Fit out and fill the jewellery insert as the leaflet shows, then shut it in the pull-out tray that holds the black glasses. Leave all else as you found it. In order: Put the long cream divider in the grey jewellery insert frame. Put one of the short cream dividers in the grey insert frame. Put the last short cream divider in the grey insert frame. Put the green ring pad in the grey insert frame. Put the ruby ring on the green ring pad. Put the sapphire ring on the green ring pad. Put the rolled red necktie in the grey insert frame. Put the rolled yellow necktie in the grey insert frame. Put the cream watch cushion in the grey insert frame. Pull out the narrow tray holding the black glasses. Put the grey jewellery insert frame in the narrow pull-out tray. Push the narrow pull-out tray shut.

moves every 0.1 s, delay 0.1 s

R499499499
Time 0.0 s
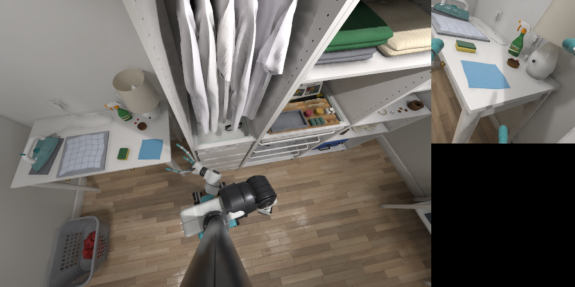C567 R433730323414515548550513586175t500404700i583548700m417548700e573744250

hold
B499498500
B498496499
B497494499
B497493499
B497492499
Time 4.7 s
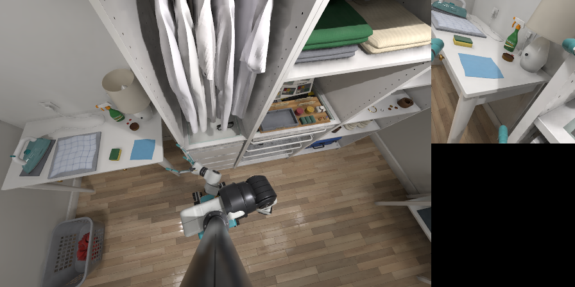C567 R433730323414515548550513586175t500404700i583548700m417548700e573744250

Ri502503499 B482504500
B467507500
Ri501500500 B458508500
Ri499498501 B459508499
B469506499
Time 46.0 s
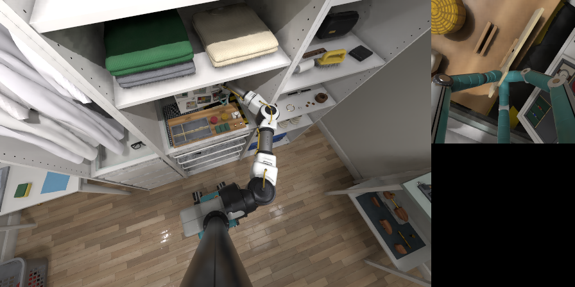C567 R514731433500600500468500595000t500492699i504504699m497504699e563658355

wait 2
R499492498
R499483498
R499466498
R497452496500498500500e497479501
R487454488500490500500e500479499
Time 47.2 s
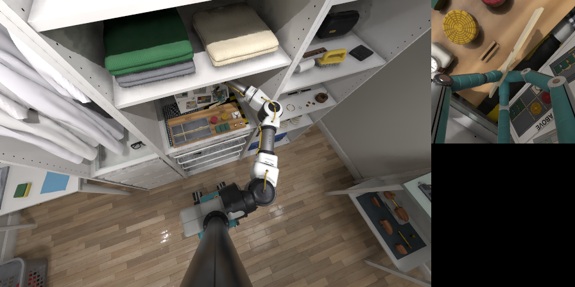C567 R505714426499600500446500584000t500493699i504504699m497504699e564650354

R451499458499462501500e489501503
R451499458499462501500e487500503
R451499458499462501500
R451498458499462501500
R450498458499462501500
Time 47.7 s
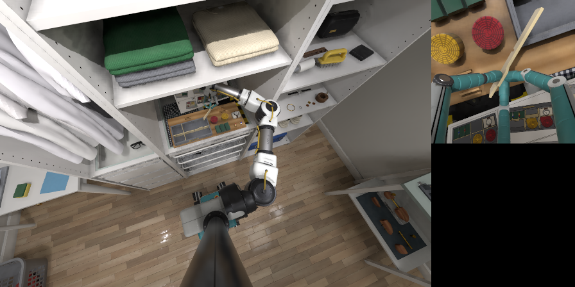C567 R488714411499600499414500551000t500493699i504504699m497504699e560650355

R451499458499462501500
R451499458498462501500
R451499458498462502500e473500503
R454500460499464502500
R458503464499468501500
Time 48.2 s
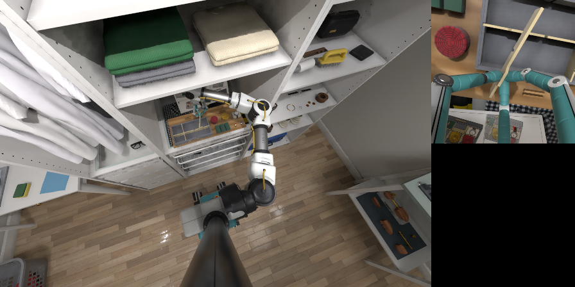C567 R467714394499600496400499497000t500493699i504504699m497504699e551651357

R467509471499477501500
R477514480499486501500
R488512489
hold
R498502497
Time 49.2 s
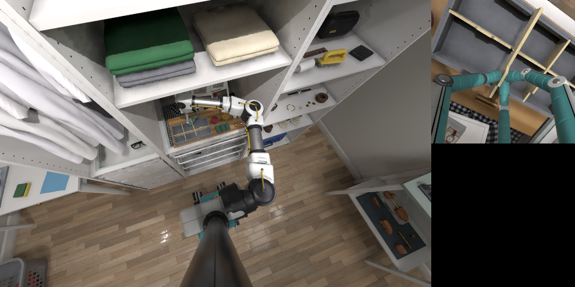C567 R455718383498600496406497466000t500493699i504504699m497504699e544653357

R500504499503503499500
R499505498504504499500
hold
hold
hold
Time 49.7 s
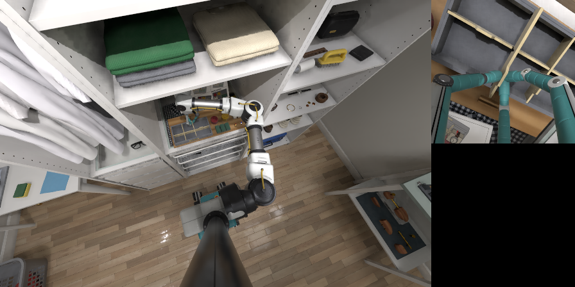C567 R455720383500600499405499470000t500493699i504504699m497504699e544654357

hold
hold
R500500498501500501500
R500501498
R500503498
R500505498
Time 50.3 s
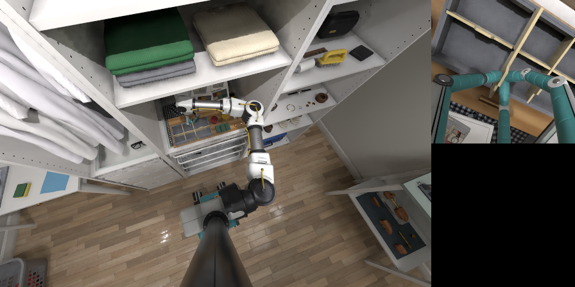C567 R455721383499600500405499470000t500493699i504504699m497504699e544654357

R499505498
R499504497
R499503497
R500504497
R500505498
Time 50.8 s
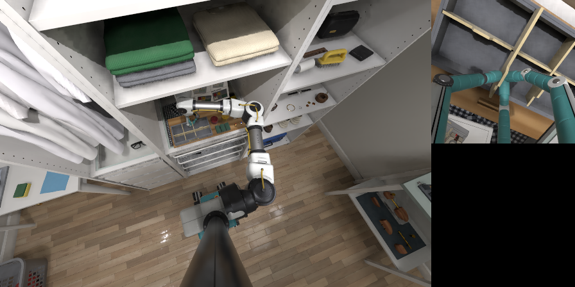C567 R455723383499600500405499470000t500493699i504504699m497504699e544655357

R500506499
R500506499
R499506499499500500500
R499506500498500500500
R499506501497500499500
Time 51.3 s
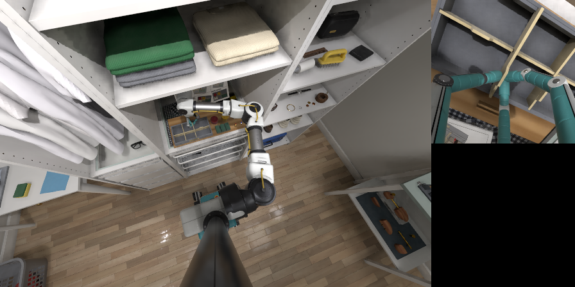C567 R456726383499600500405499470000t500493699i504504699m497504699e545657357

R499506500
R499506499
R499506499
R499506499
R499505499
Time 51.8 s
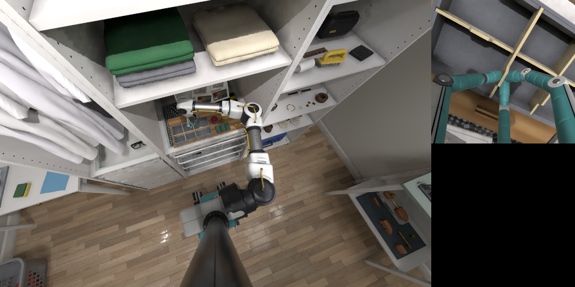C567 R455728383500600497405499470000t500493699i504504699m497504699e543658357

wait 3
Rt500521491i477486487m524484487
Rt500509496i489493495m511493495
R499499499t500499500i500500501m500500501
Ri501500500m499500500
Rt500499500i501501500m499501500
Rt500499500i501501499m498501499
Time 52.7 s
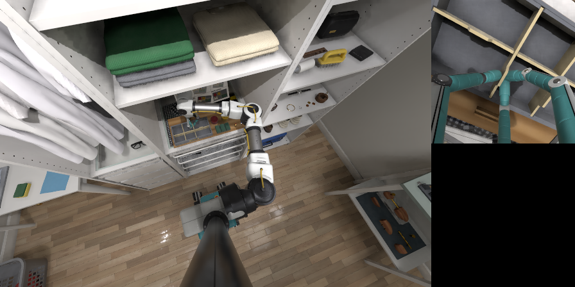C567 R455729383500600497405499470003t500491699i506505700m495505700e543659357

Rt500497499i503501499m497501499
Rt500492500i507503500m492503500
Rt500493500
Rt500497501
Ri502500500m498500500
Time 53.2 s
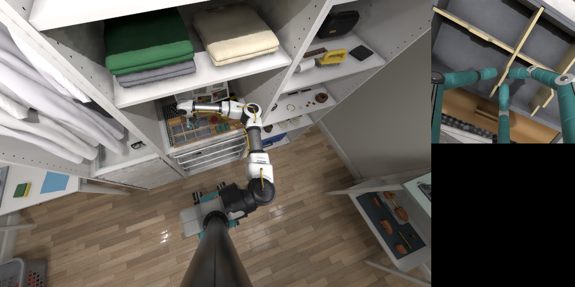C567 R455730383500600497405499470019t500483699i513508700m487509699e543659357

hold
R500498499
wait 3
R499491498
R499483498e501491500
R500476498500501500500e502487500
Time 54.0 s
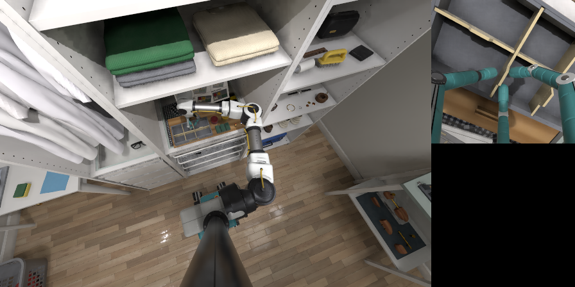C567 R455728383500600497405499470019t500484700i514508699m486508699e543659357

R504475498500504500500t500497500i502501500m497501500e506485500
R516482499500514500500t500492500i507504500m492504500
R530490499500526500500t500487500i512507500m488507500
R542495499500536499500t500484500i515508500m486508500
R548498499500542499500t500483500i515509500m485509500
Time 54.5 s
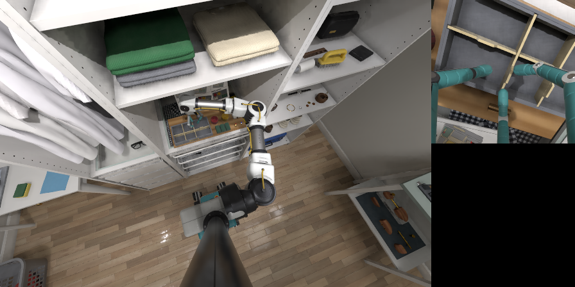C567 R461722383499600498401499487040t500473700i523513700m477513699e548654357

R550500498500545499500t500483500i515509500m485509500
R551501498500546499500t500484500i514509500m485508500
R551501498501546499500e548501488
R551501498501546499500i505503500m495503500e548499486
R551501498500545499500
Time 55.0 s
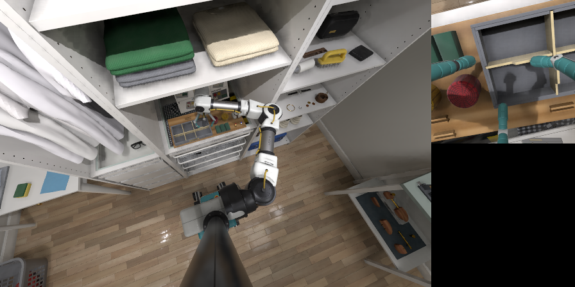C567 R480722384499600499411499545088t500449700i543526700m456525700e566655354

R551501498500545499500
R551500499500545499500
R550501499500544499500
R547505498500536499500
R541508498500525499500
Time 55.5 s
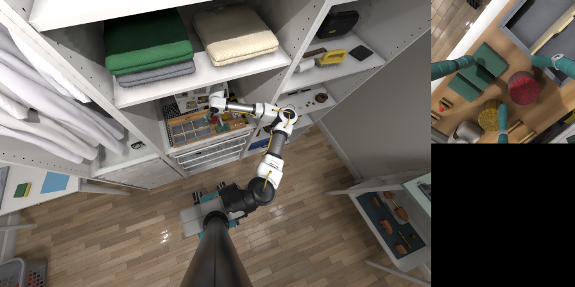C567 R500723384499600500453500588089t500449700i544526700m456526700e583655348

R528507498500514499500
hold
R505501499
hold
hold
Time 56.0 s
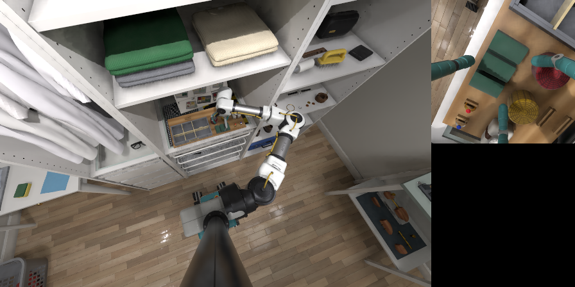C567 R509725384500600500468500595089t500449700i544526700m456526700e591657343

hold
R499507498
R498515498e503504498
R498520498
R499519499
R499512499
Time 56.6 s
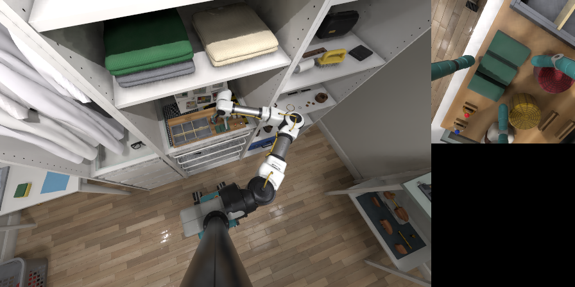C567 R509729384500600500468500595089t500449700i544526700m456526700e591658343

hold
hold
R499500498t500503500i498498500m502499500
Rt500508500i493496500m507496500
Rt500512500i490494500m510494500
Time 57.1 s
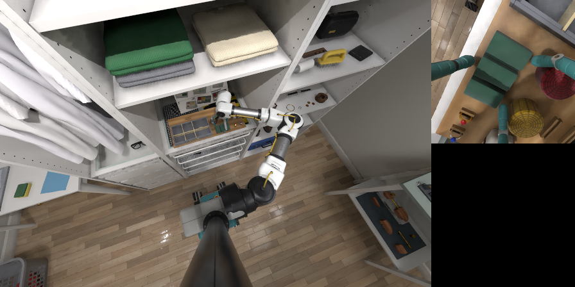C567 R509733384500600500468500595089t500449700i544526700m456526700e591659343

Rt500512500i490494500m510494500
Rt500503499i497498499m503498499
Rt500506498i492495498m507495498
Rt500511497i487491497m513491497
Rt500511498i488491498m511492498
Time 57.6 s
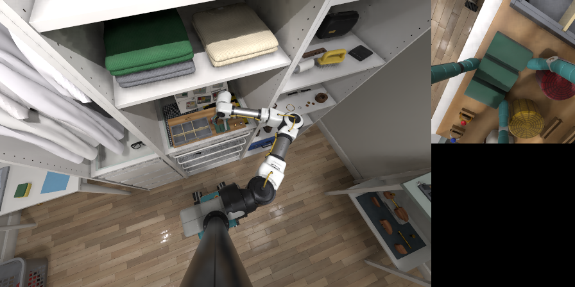C567 R509733384500600500468500595073t500456699i536522699m464522699e591659343

Rt500514498i488489498m510492499
Ri490488498m506493499
Rt500513499i491487498m505492499
hold
Ri492486498
hold
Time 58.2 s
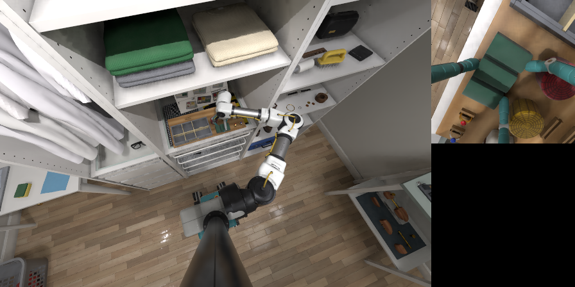C567 R509733384500600500468500595067t500456699i533521699m469520699e591659343

hold
R499487499i493487498m504492499
R498476498
R492463497
R484459494i493487498m502492499
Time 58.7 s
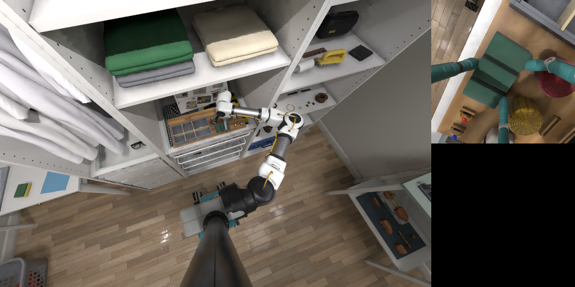C567 R509731384500600500468500595067t500456699i534520699m469519699e591658343

R469466491
R455479487500499500500e468491517
R443491484e460495520
R437497482500498500500e453497521
R436500481500498500500i493488498m501492499e450500520
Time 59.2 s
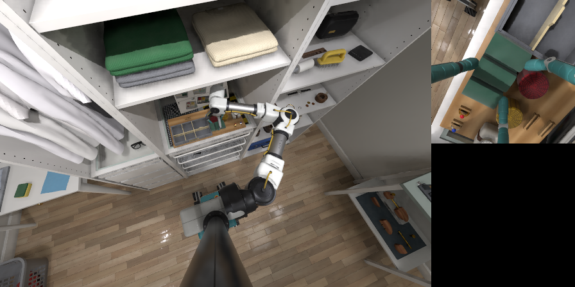C567 R497720381500600500468500595067t500455699i534520699m469519699e582654348

R438501482500498500500e451501517
R448506484
R461509488
R477509492
hold
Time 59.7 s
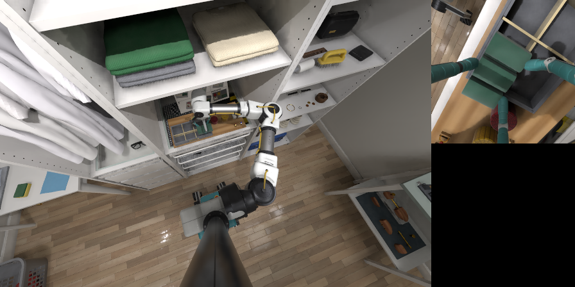C567 R475721375500600500466500594067t500455699i534520699m468518699e564654355

hold
hold
hold
R499500499
R499502499501499500500
R499504499
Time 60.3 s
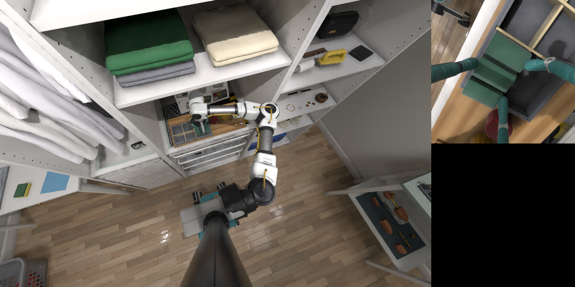C567 R473723374500600500466500594067t500455699i534520699m468518699e562655355

R499506499
R500506499
R500507499
R500507498
R500507498m500492500
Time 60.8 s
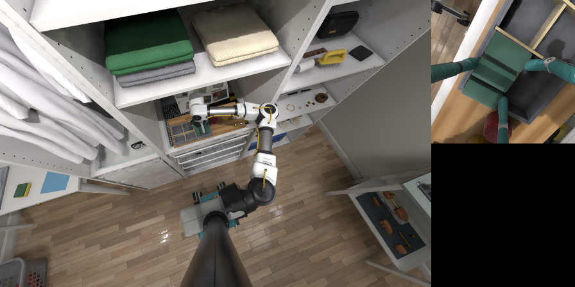C567 R473725374500600501465499594067t500455699i534520699m468518699e563656355

R499507498
R499506499
R499505499
hold
R499499499
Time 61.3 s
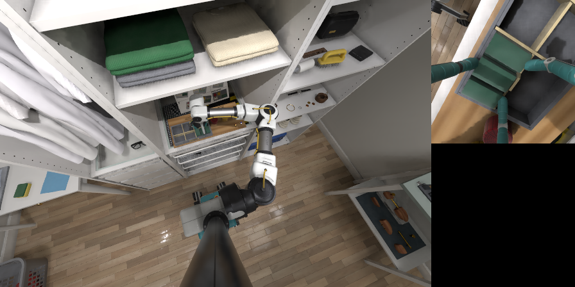C567 R473728374500600501465499594068t500455699i534520699m468518699e563658355

hold
hold
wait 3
Rt501515498i493490498m501493499
Rt500507499i497495499m500497499
Rt500499500i501500500m499500500
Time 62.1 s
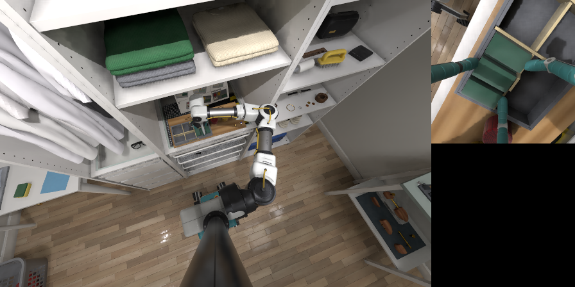C567 R473728374500600501465500594068t500455699i533520699m467518699e562658355

R499498498m499500500
Rt500498500i502500500m498501500
Rt500498500i503500500m498501500
Rt500497500i504501500m496502500
Rt500496500i507503500m492504500
R500499499t500498500m493504500
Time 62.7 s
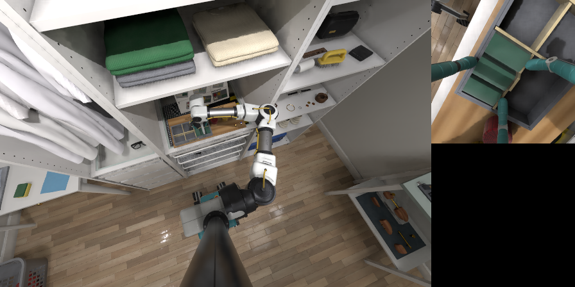C567 R473728374500600501465499594074t500451699i536522699m465520699e562658355

Rt500501500
Rt500503500
Rt500502500i501500501
hold
R499498498
hold
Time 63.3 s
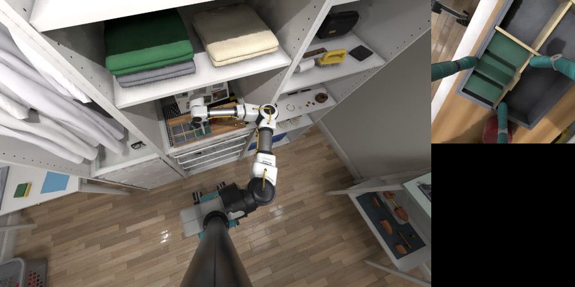C567 R473728374500600501465499594084t500451699i542524700m458523699e563658355

hold
hold
R499498499
R499493499
R500488499
R500483499
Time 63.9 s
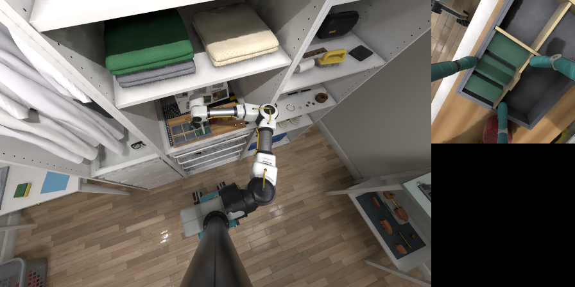C567 R473728374500600501465499594084t500451699i542524700m458523699e562658355

R502482499500498499500t500503500i498499500m503499501
R514485502499490498500t500508500i493496500m508496501
R527490505498479496500t500512500i490494500m511494500
R541495509497470494500t500512500i489494500m511494500
R549498510496463492500t500512500i489494500m511494500
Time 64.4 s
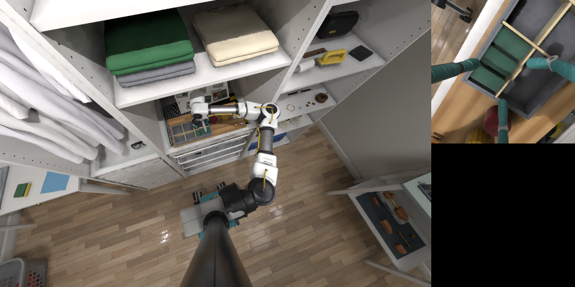C567 R475723375501600500460500592073t500457699i538522700m463521700e565655355

R552499511496460492500t500512500i489494500m511494500
R554500511496459491500t500502499i497498499m502499499e527495491
R554500511496459491500t500506499i492495498m508495498
R555500511496459491500t500504500i496498500m502499500
R554500510496459491500t500504500i495497500m504497500
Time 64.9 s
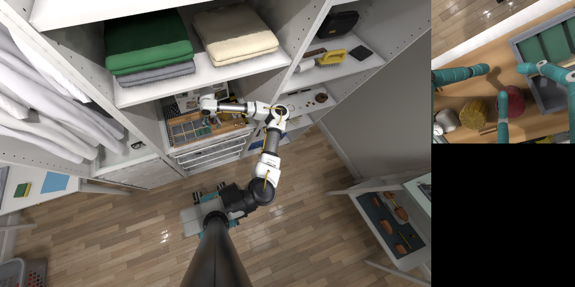C567 R497722380512599499418511557042t500472699i524514699m477513699e575654352

R554500510496458491500t500499501i501500501m499501501
R554500509496458491500t500502500i498499500m502499500
R555500510496459491500t500506499i493496498m507496498
R553501509496461492500t500501500i500501500m499500500e535498480
R550504509496464493500i502501501
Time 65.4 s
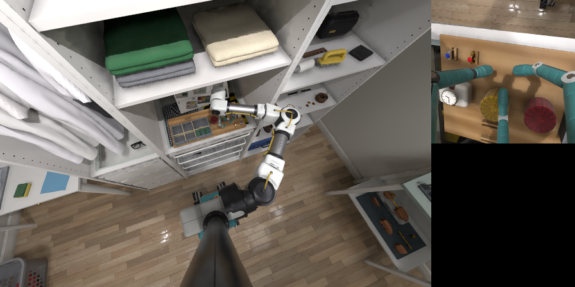C567 R519722385523597504403523504029t500478699i518510699m482510699e587653346

R542510507497474494500
R533516505499483496500
R520513503
R510508501
hold
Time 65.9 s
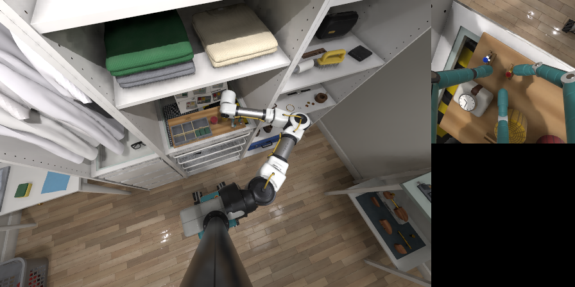C567 R534727389527596509409529471033t500477699i520511700m480511699e596655340

hold
hold
R499506498
R499513497500499500500
R499517497
